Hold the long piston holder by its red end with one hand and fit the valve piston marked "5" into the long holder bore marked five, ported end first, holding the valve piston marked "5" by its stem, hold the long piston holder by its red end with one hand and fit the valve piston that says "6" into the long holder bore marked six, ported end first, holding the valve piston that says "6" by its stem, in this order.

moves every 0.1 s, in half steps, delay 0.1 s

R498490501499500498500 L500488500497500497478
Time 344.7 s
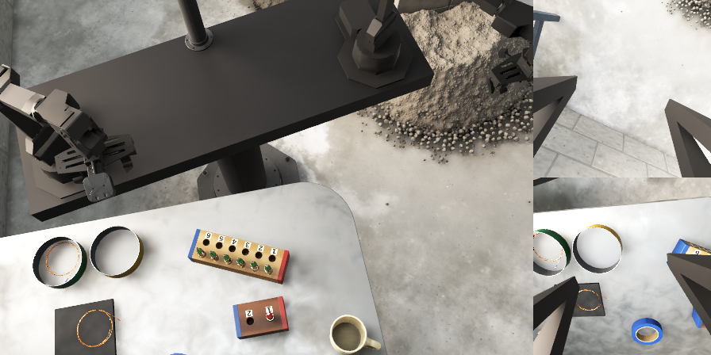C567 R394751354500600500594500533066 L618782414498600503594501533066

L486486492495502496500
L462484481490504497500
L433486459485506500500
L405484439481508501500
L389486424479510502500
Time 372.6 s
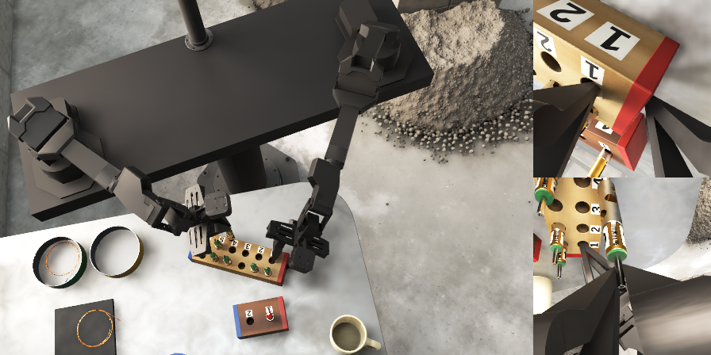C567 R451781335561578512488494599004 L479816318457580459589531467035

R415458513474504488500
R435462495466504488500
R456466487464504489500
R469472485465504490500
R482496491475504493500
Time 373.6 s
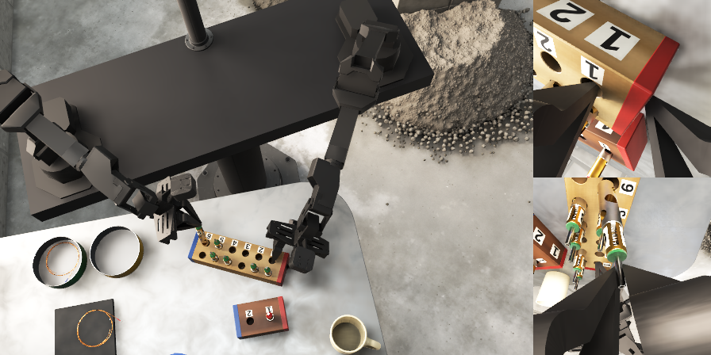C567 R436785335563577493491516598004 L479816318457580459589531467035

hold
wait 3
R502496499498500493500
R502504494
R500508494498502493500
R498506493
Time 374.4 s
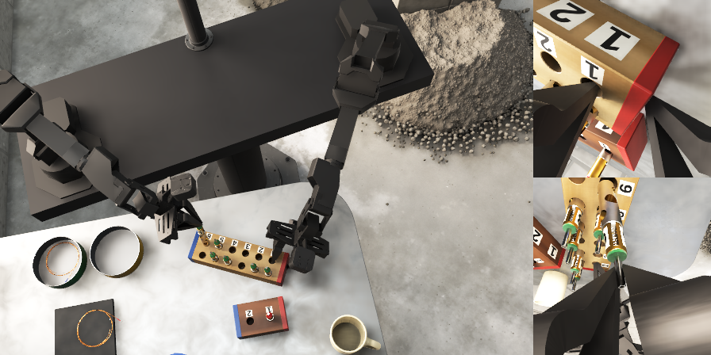C567 R436786335565576493491517598004 L479816318457580459589531467035

R498488499498502493500
R496470505495500490500
R495464509495502490500
R494462513
R493462517
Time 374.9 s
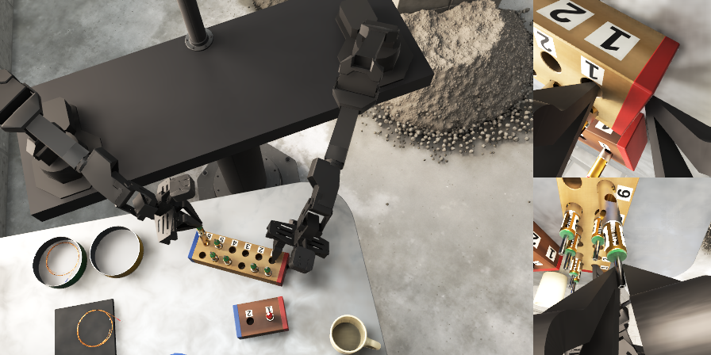C567 R436788336565575492492517598004 L479816318457580459589531467035

R495468515496500493500
R501480504504500495500
R509492492511498499500
R513496479521498500500
R516500465529498502500
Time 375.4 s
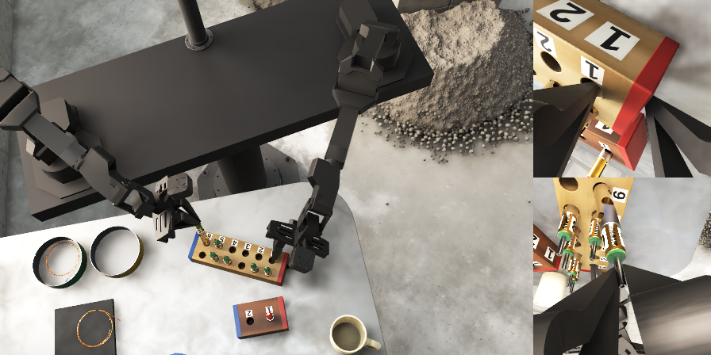C567 R435787337566575494492515599004 L479816318457580459589531467035

R513502462531498501500
R511498464529498500500
R508498473
R505492483511498499500
hold
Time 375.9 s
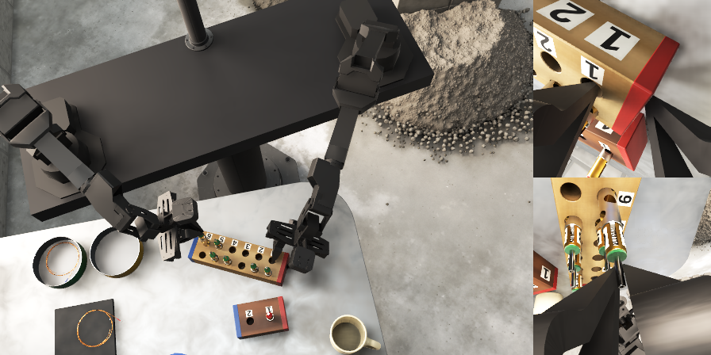C567 R437790331564576510490496599004 L479816318457580459589531467035

hold
hold
R497496497501500498500
R492506500502500499500
R492518498
R495526494502502499500
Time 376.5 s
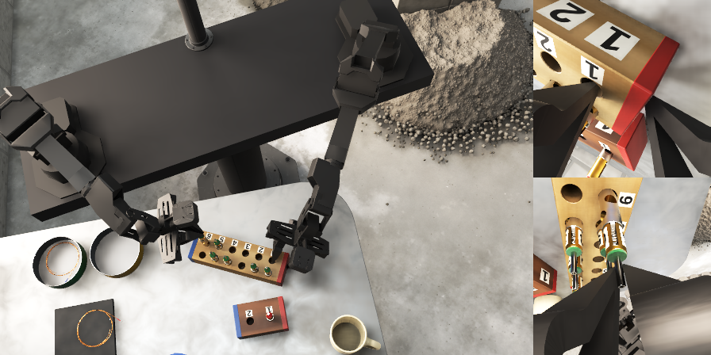C567 R436790331564576511489494599004 L479816318457580459589531467035

R499532496
R501538496
R501538496499502502500
R503534497
hold
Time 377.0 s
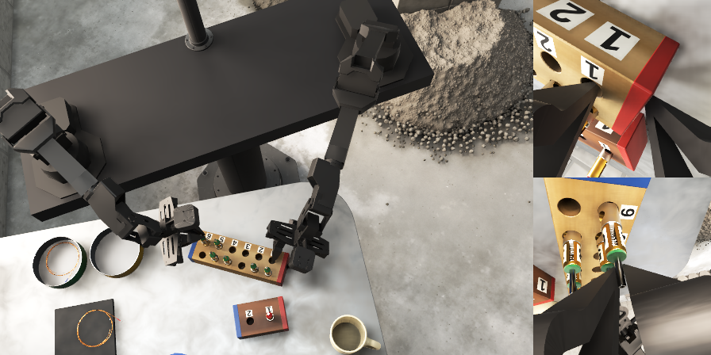C567 R437795331564576511490494599004 L479816318457580459589531467035

hold
R501506498
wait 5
R499488498497500497500
R501472496495500494514
R501470496
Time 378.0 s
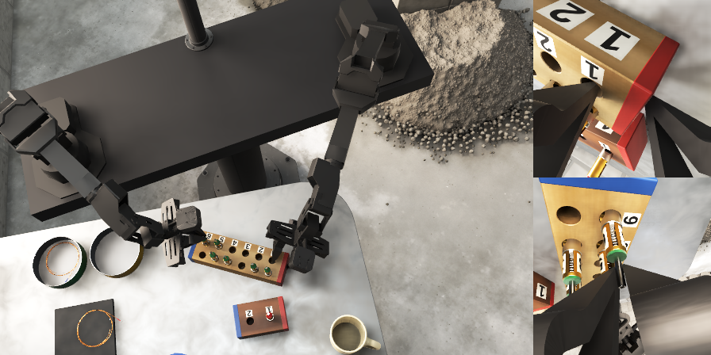C567 R437797331564576511490494599004 L479816318457580459589531467035

hold
R501468496
R499466498
R482450499 L498460493493500502500
R464430502 L500460494492502500510
R446404505 L500460494492502500508
R435386508493502494500 L500452494
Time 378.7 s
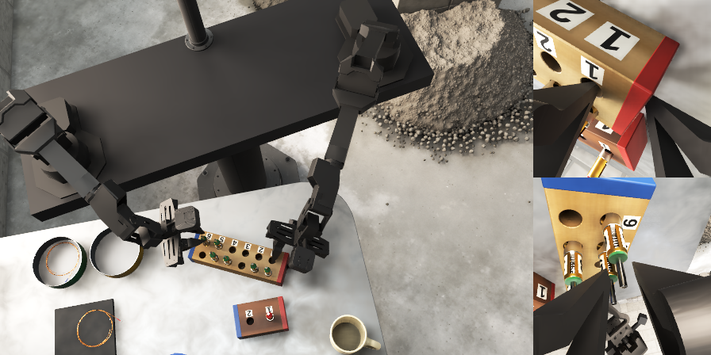C567 R435796331564576512490493599018 L479816318457580459589531467045

R429380523 L498422491489500501500
R423382536 L500388492487500502500
R430396540 L506364502
R440412534493500494500 L514348517489500503500
R460436524 L523326530
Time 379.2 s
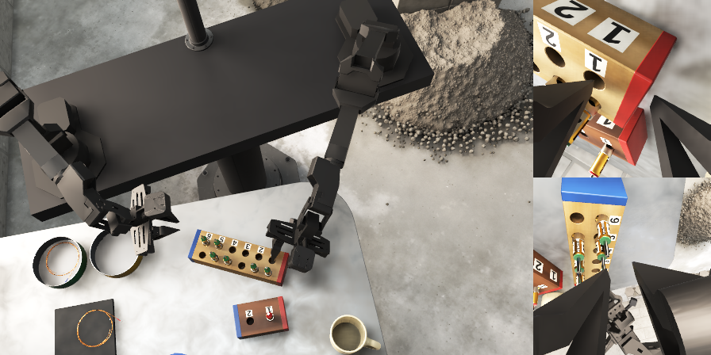C567 R423780335564576511490494599018 L480813319458581459590529467043

L530324540490500505500
L534342541
L532364534
L522392523
hold
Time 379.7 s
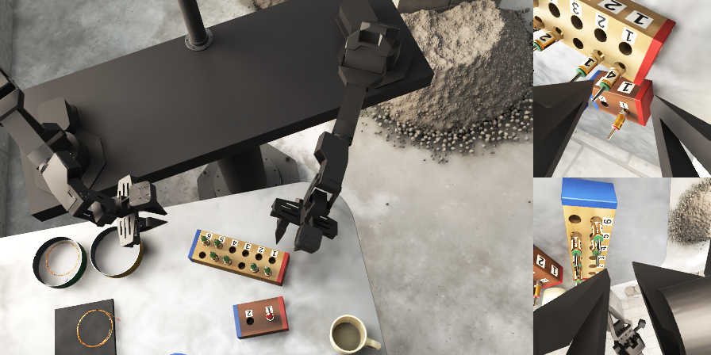C567 R419776337564576510490495599018 L484794325458581459589530467043

hold
hold
hold
L503436505
hold
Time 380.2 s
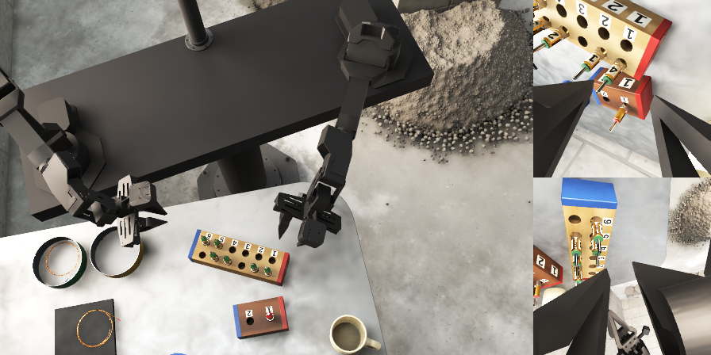C567 R419776337564576510490495599018 L486791326458581459589530467043

hold
hold
hold
hold
hold
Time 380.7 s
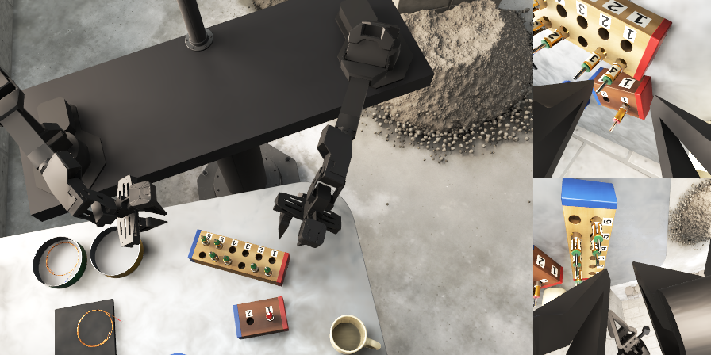C567 R419776337564576510490495599018 L486791326458581459589530467043

done
